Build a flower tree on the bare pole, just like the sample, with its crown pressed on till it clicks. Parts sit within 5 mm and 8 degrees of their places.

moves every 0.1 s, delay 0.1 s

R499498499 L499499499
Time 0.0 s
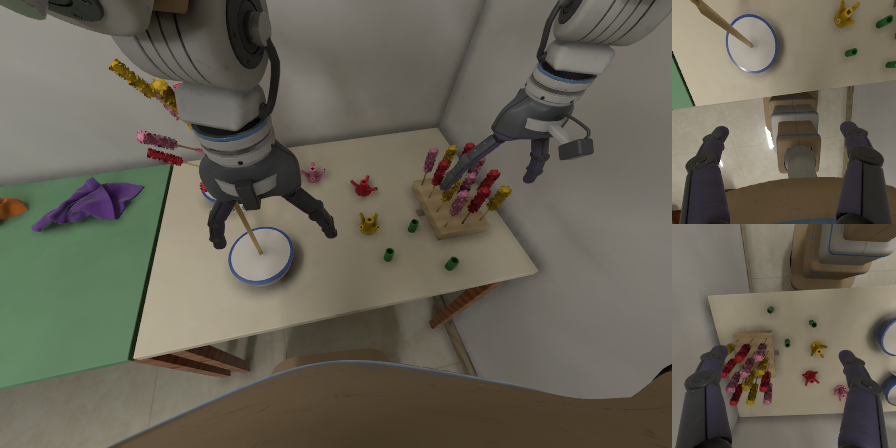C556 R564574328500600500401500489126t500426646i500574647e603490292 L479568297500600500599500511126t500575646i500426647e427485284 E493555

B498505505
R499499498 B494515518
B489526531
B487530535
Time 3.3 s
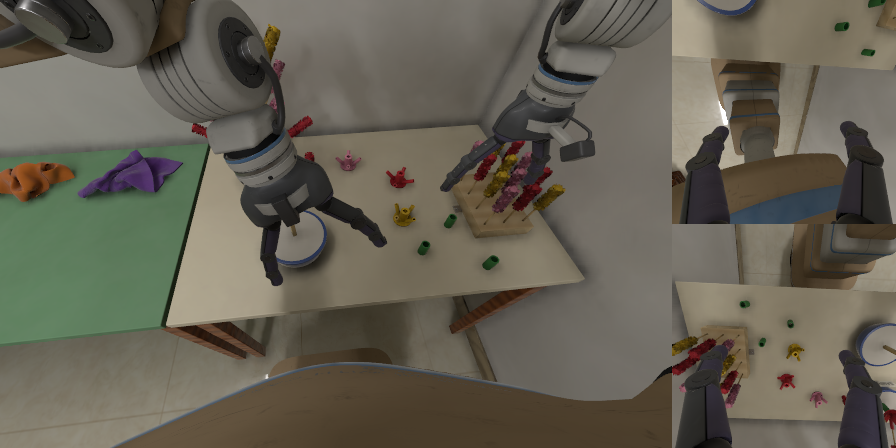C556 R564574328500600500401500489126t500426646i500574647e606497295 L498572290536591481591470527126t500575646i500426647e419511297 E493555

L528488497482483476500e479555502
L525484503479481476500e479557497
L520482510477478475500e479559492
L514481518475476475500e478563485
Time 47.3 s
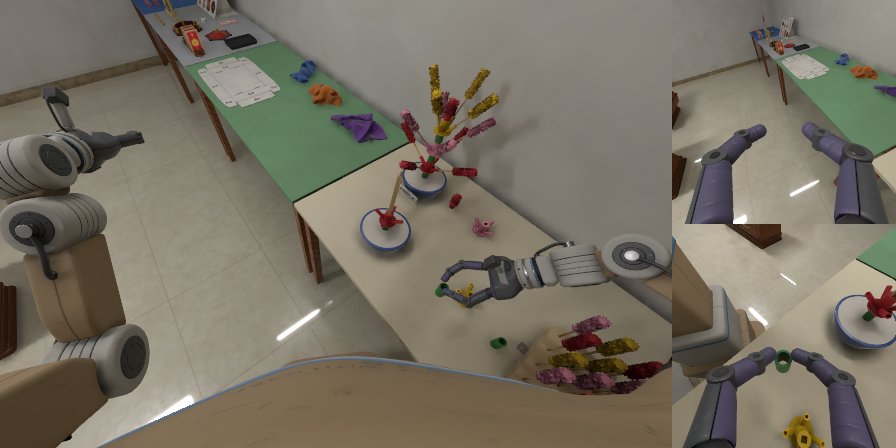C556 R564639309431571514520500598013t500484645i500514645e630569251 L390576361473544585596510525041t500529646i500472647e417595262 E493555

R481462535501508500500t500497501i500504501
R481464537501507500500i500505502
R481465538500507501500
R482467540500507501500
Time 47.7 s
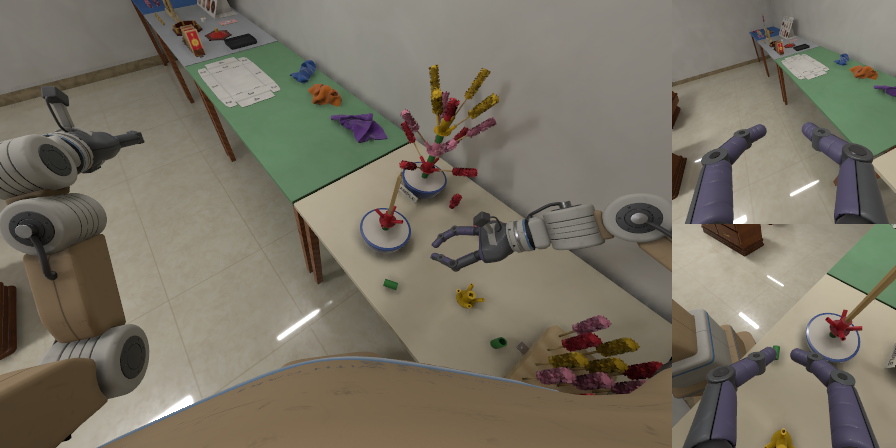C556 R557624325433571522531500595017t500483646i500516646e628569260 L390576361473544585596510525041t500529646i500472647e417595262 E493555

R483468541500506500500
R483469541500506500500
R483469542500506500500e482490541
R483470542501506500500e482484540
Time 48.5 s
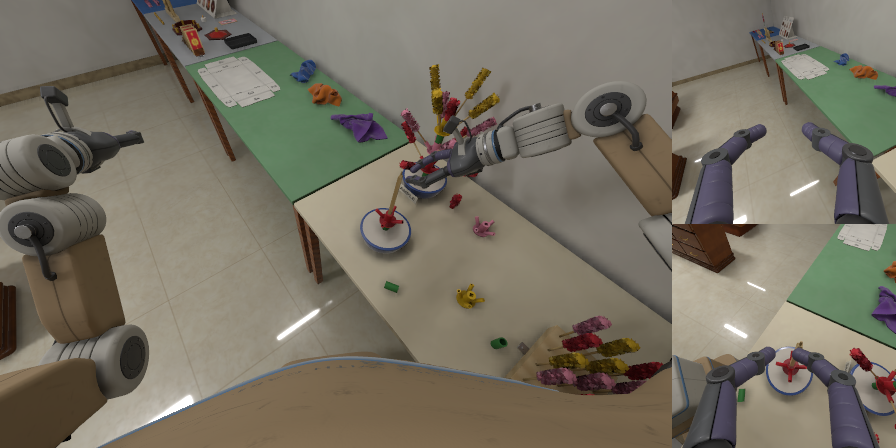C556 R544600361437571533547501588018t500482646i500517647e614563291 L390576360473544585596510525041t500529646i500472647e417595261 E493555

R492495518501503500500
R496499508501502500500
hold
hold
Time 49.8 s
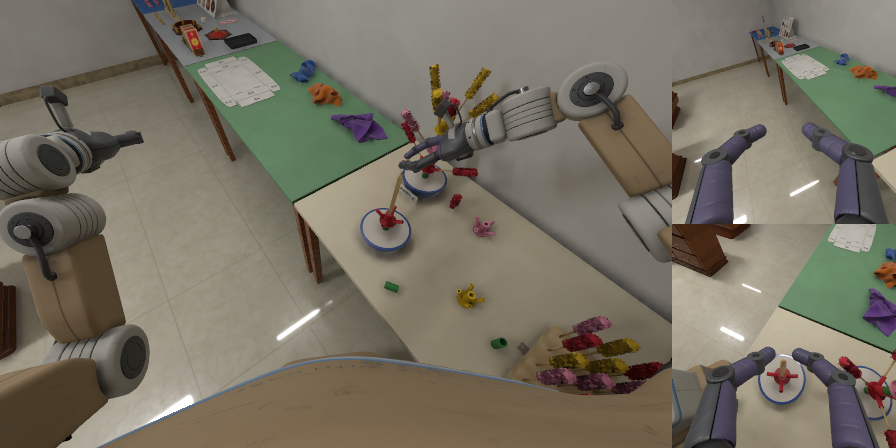C556 R542598368439571535550500586018t500482646i500517647e608560297 L390576360473544585596510525041t500529646i500472647e418595261 E493555

R503507488502502502500t500490500i500510500
R507517477503503505500
R510526468503503506500
R510532463503502505500
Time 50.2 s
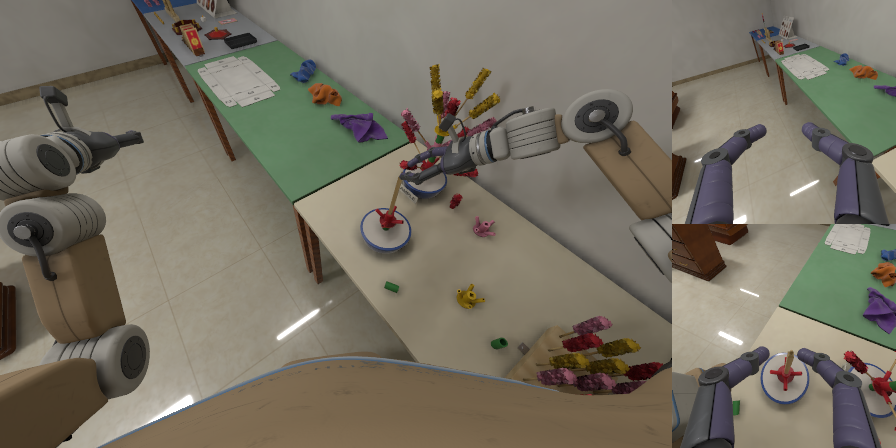C556 R544603362437567539553500585035t500473646i500525647e613564291 L390576360473544585596510525041t500529646i500472647e418595261 E493555

R509537462
R507540463
R506542464500499499500
R505543465499497497500
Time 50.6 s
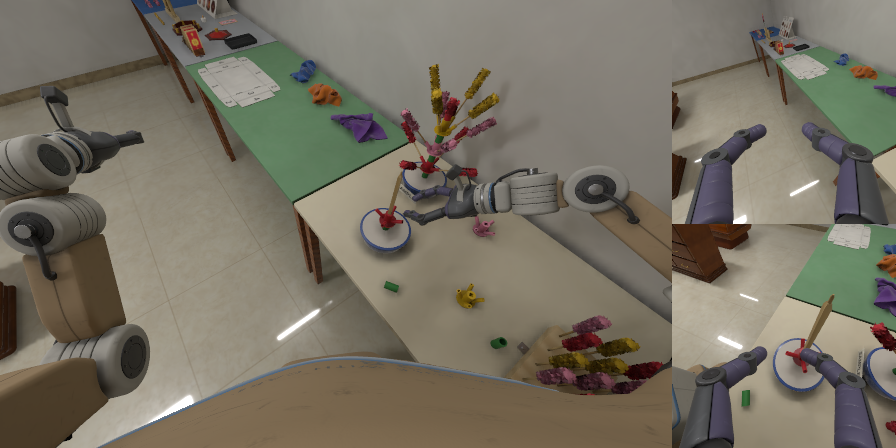C556 R547619347435564541554500584038t500472646i500527647e621572273 L390576360473544585596510525041t500529646i500472647e418595262 E493555

R504544466498496496500
R503544468497495495500
R502546468497495493500
R501545470497495492500
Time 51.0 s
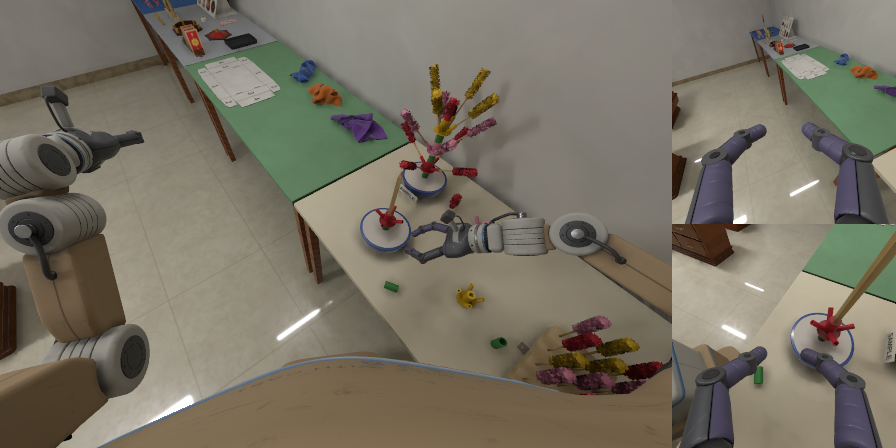C556 R549639333437570535548500588038t500472646i500527647e622576264 L390576361473544585596510525041t500529646i500472647e417595262 E493555

R501542471496495493500
R501539472496495493500
R501533476497495494500
R501523483498497496500
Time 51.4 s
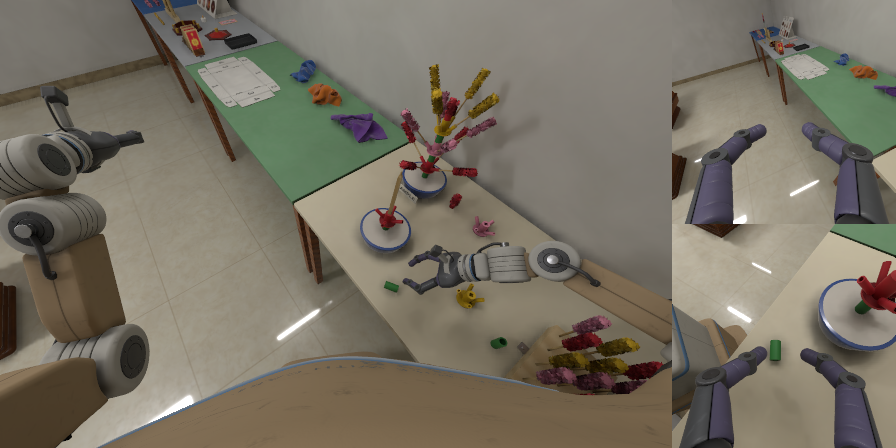C556 R550657321442577527542500591038t500472646i500527647e619581260 L390576361473544585596510525041t500529646i500472647e417595262 E493555

R500513490499498498500
hold
hold
hold
R500498499
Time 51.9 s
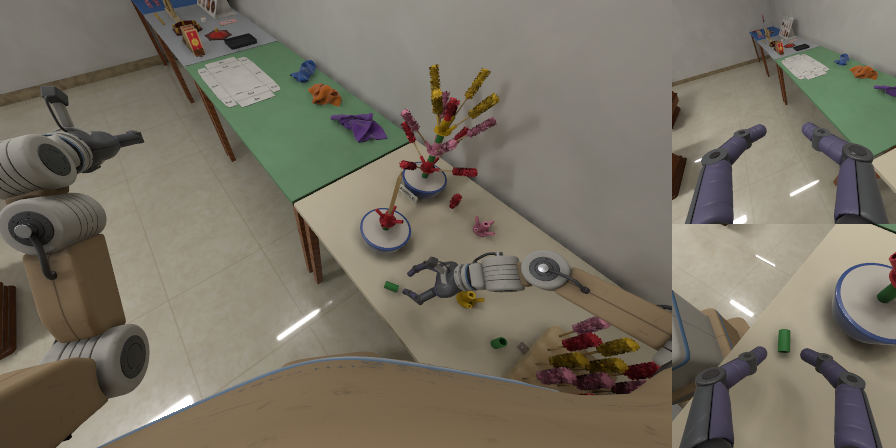C556 R550662318444579524539500592038t500472646i500527647e617583259 L390576361473544585596510525041t500529646i500472647e417595262 E493555

hold
R500498499
R500498500
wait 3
R496507500t500502500i500496499
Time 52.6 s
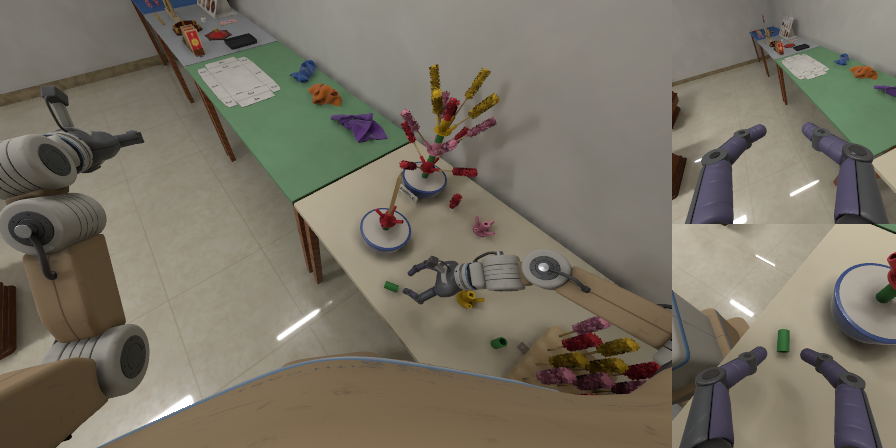C556 R550662318444579524539500592038t500472646i500527647e618583259 L390576361473544585596510525041t500529646i500472647e417595262 E493555

R493516502t500505499i500491498
R491520503t500501500i500497500
R491521503t500504499i500494499
R491521503t500499501i500504501
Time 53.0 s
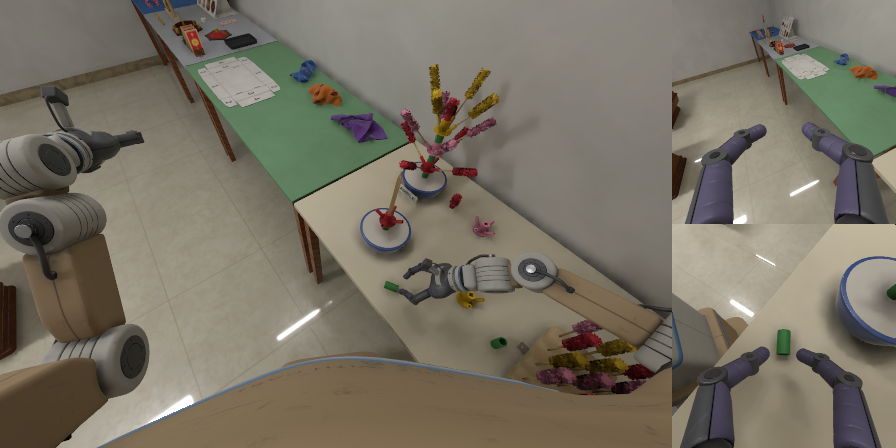C556 R548668319443579524539500592029t500475645i500521646e613586261 L390576361473545585596510525041t500529646i500472647e417595262 E493555

R491521503500501499500t500503501i500496501
R492518503t500503501i500497501
R493515502t500505500
R496508501t500502499i500498499
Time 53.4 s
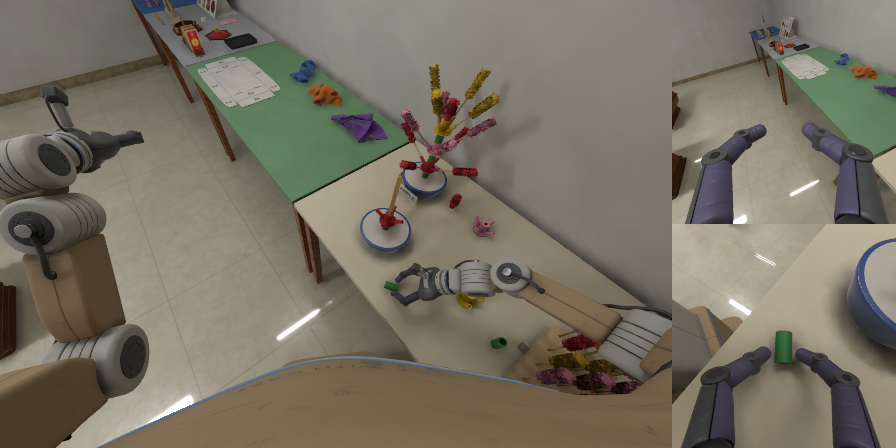C556 R544677321444579524540500592026t500477646i500520647e606591263 L390576361473545585596510525041t500529646i500472647e417595262 E493555

Rt500505499i500493498
Rt500501500i500499500
Rt500503499i500496499
Rt500506498i500491497
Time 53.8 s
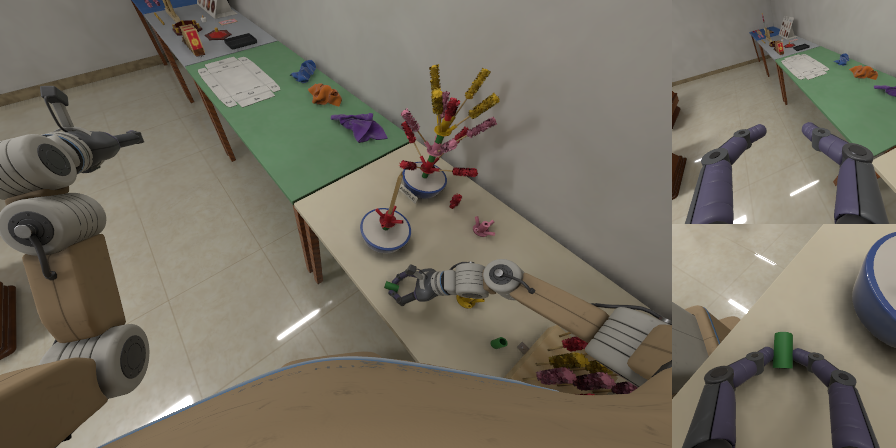C556 R543680321444579524540500592019t500481646i500516646e604592264 L390576360473544585596510525041t500529646i500472647e418595262 E493555

Rt500507498i500489496
hold
Ri500491497
Rt500505499i500493498
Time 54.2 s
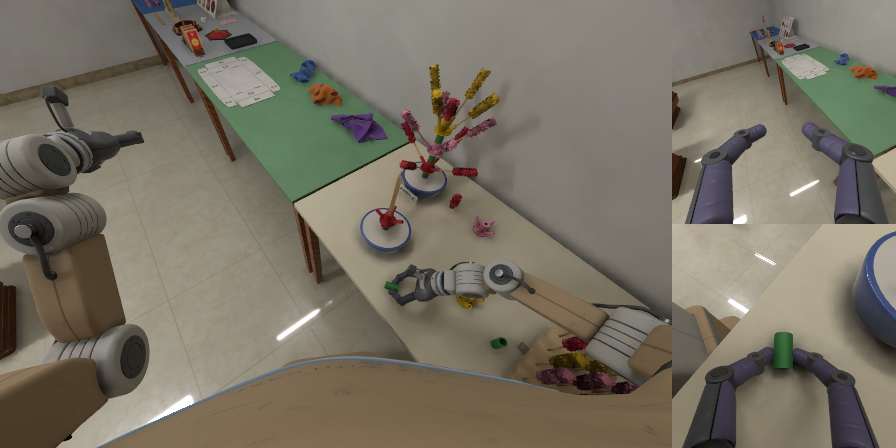C556 R543680321444579524540500592017t500482646i500515646e604592264 L390576360473544585596510525041t500529646i500472647e418595262 E493555

Rt500504499i500494498
R500497499t500503499i500495499
R500489499t500502499i500497499e507495502
R500479499501499499500t500501499i500498499
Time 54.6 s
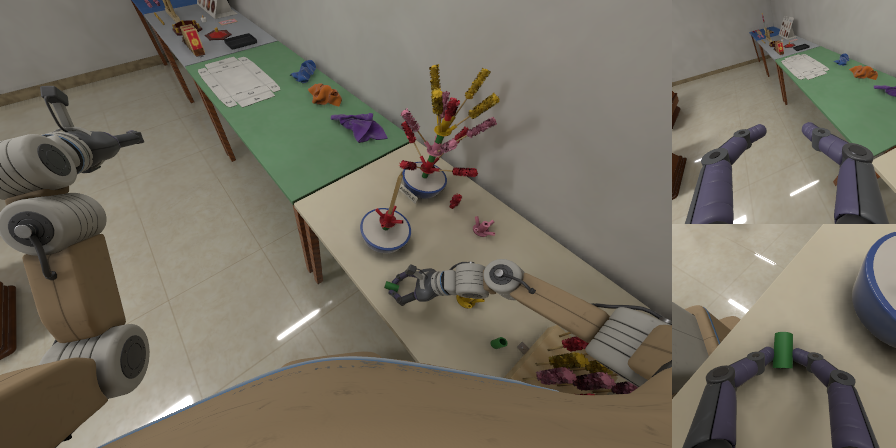C556 R543680321444579524540500592017t500482646i500516646e604592264 L390576360473544585596510525041t500529646i500472647e418595262 E493555

R500469503504496498500
R501464506507492496500t500501500
R501465509510489494500t500504499i500495498
R501468510512487493500t500506498i500491497
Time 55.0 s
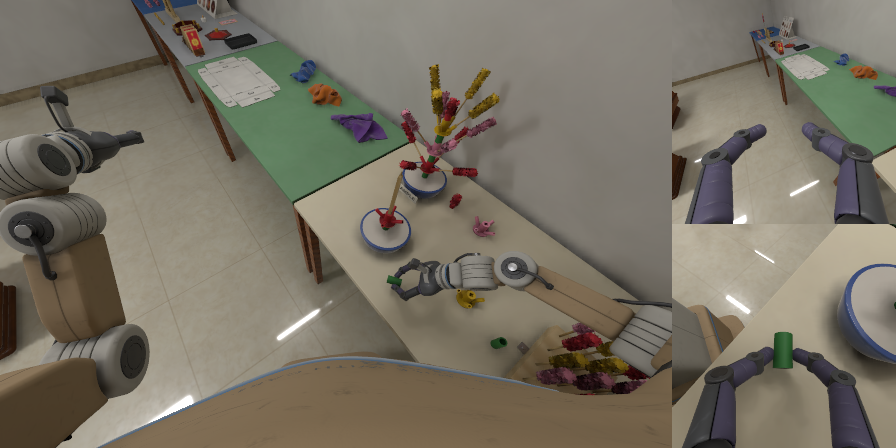C556 R544668323446580526534493594018t500481646i500516646e611587264 L390576361473544585596510525041t500529646i500472647e417595262 E493555

R502471511512487493500
R502473511512487493500
R501473511512487493500i500493498
R502473511512487493500
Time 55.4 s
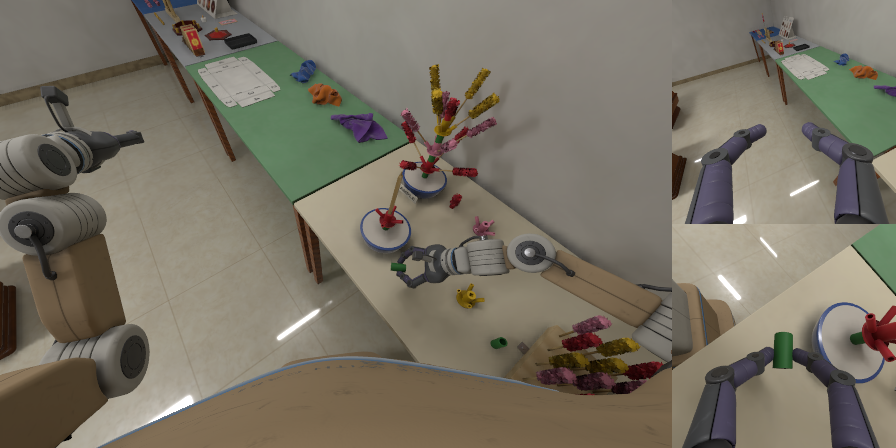C556 R545656328449581530515474595017t500482645i500515646e615582267 L390576361473544585596510525041t500529646i500472647e417595262 E493555

R502474511512487493500
R502473511512487492500t500504499i500493498
R501473511512487492500
R502474511512487493500i500494498
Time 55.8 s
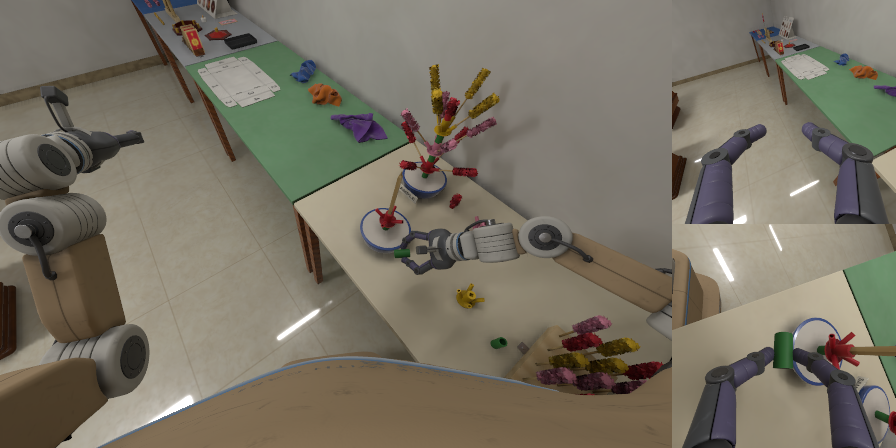C556 R546645333452581535492457590017t500482645i500516646e618577270 L390576360473544585596510525041t500529646i500472647e417595262 E493555

R502473511512487493500t500504499
R502474511512487493500t500503499i500496499
R501473511513487493500
R501474511512487492500t500502499i500497499
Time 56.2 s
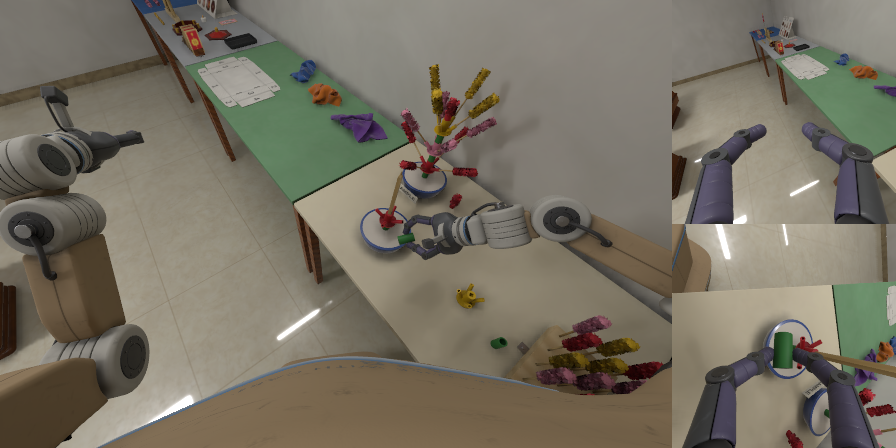C556 R547634338453579540471444578017t500481646i500516646e620573273 L390576360473544585596510525041t500529646i500472647e417595262 E493555

R501474510512487492500
R501474510512487493500i500497499
R501475511512487493500
R501476511512487492500t500504499i500495498
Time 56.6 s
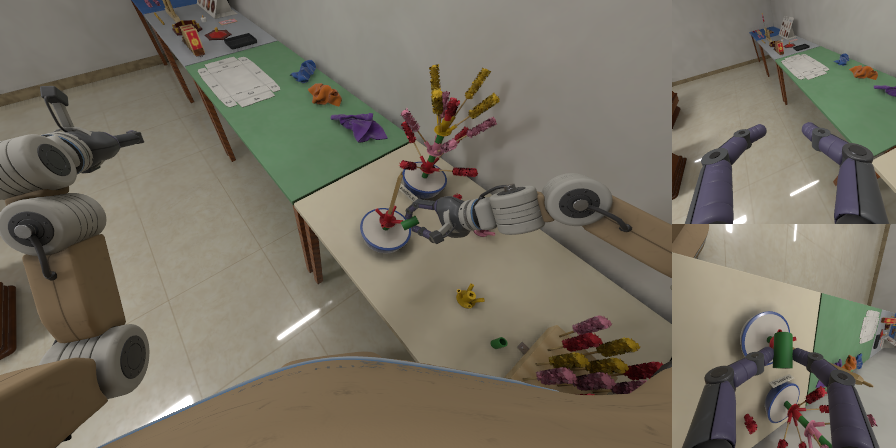C556 R547624343454577545451436559018t500481646i500516646e622568276 L390576360473544585596510525041t500529646i500472647e417595262 E493555

R500477510512487492500
R500477510512487491500
R500478510512488491500
R500479511512488491500
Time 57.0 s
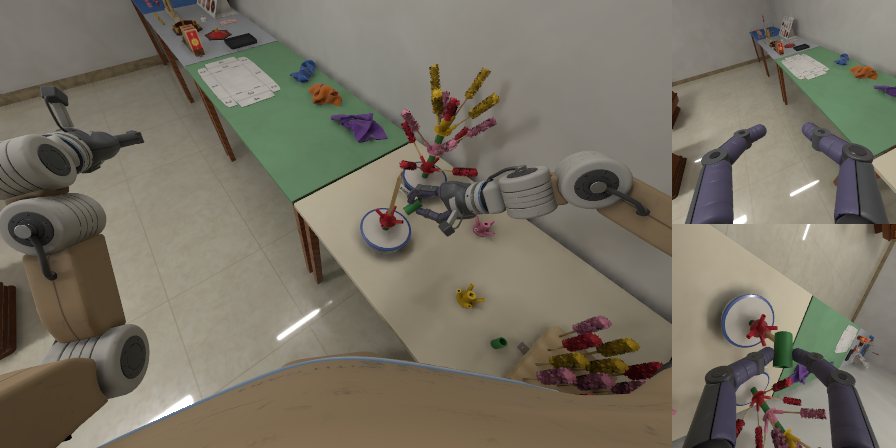C556 R548614348454574549433435536017t500482646i500516646e623564279 L390576360473544585596510525041t500529646i500472647e417595262 E493555

R499480511512488491500
R498481510511488491500
R498482509511488491500
R497483510512488490500
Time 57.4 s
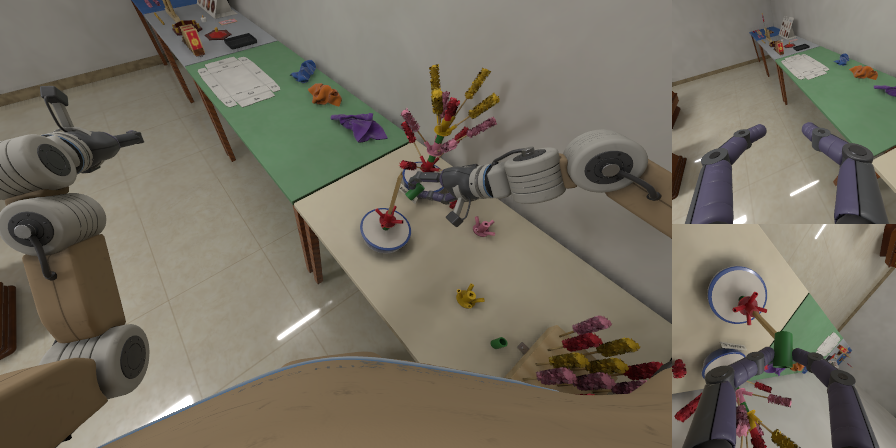C556 R548606353455571553421441512017t500482646i500516646e622562282 L390576360473544585596510525041t500529646i500472647e417595262 E493555

R497485509512489490500
R496486509512489490500
R495488509512489489500
R494491509512489488500
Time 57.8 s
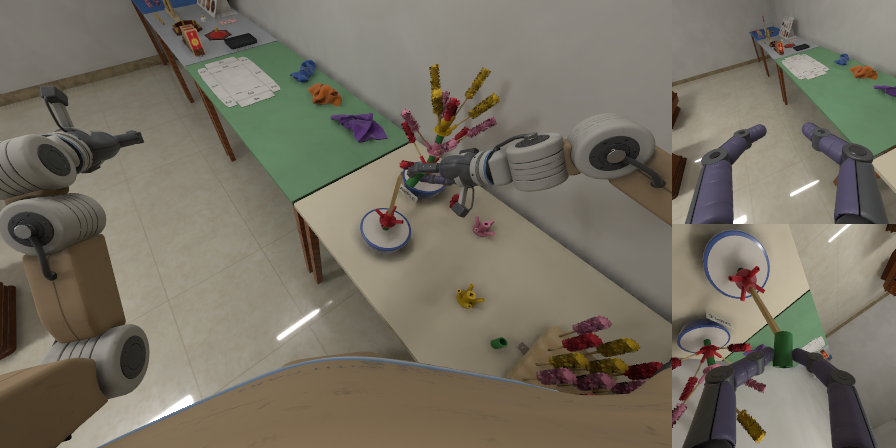C556 R547600358456568558413453489017t500482646i500516646e621560285 L390576360473544585596510525041t500529646i500472647e417595262 E493555

R494493509511490488500
R493493509511490488500
R493494508511490488500
R493494508512491488500
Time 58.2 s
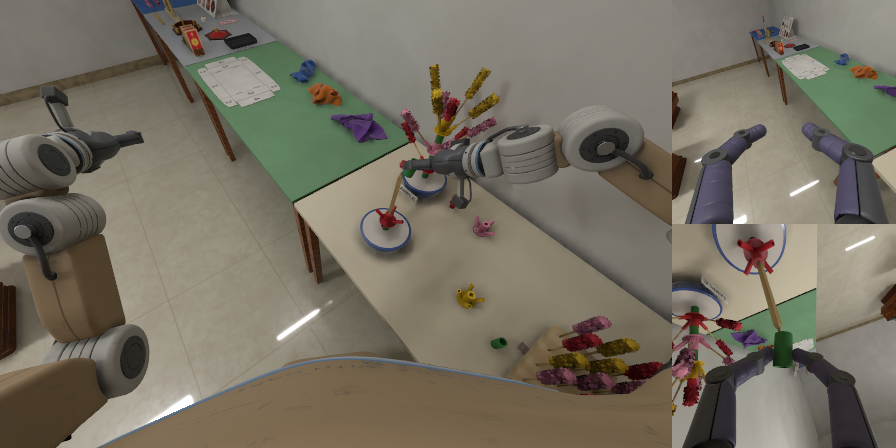C556 R544597362458566562409472468017t500482646i500516646e619560288 L390576360473544585596510525041t500529646i500472647e417595261 E493555

R494496507511492489500e495498506
R494498507510492491500e496500504
R496502505508494493500
R497506502505496495500
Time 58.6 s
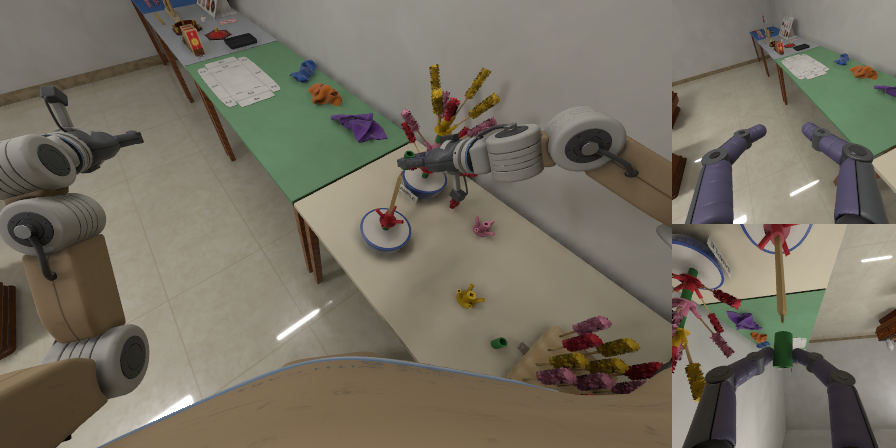C556 R542596367460563567412494454017t500482646i500516646e617559290 L390576360473544585596510525041t500529646i500472647e417595262 E493555

hold
R499500499501499499500
hold
R500499499
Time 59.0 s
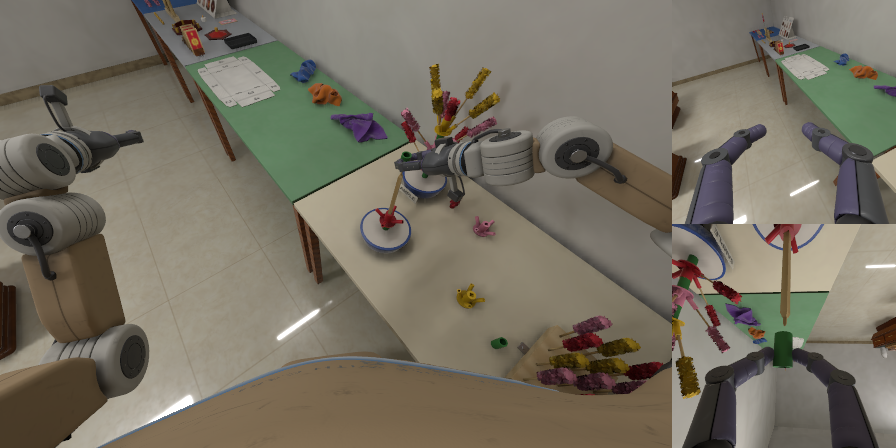C556 R541598367461561568413500450017t500482646i500516646e616561290 L390575360473544585596510525041t500529646i500472647e417595262 E493555

hold
hold
R500501498498500499500
R500505497496500499500
R499509498497500499500
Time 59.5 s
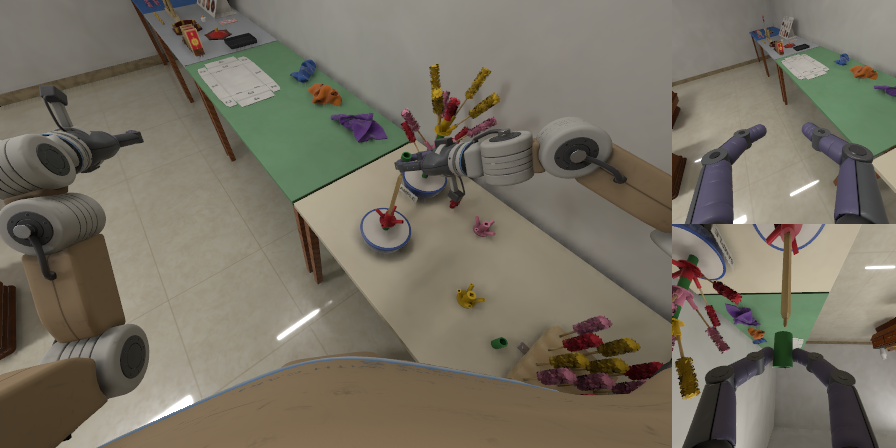C556 R541598367461562568413500450017t500482646i500516646e616561290 L390575360473544585596510525041t500529646i500472647e417595262 E493555

R499513498
R499515498
R500515498
R500519499
